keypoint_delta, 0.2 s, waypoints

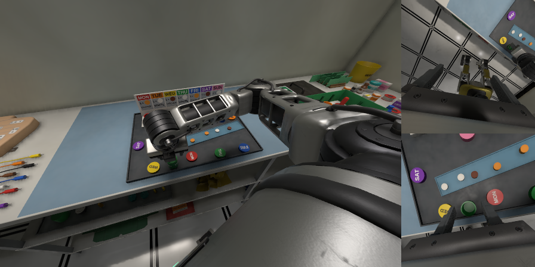R -104 392 277, -10 94 33, 97 1 26, 58. L -282 87 40, 0 100 0, 80 0 60, 110. Base. Head -37 46. Camera 460, 0 72 70, 100 0 0

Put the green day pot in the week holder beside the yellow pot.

R499502496502501500502499500 L500500500 B500500500 E500500
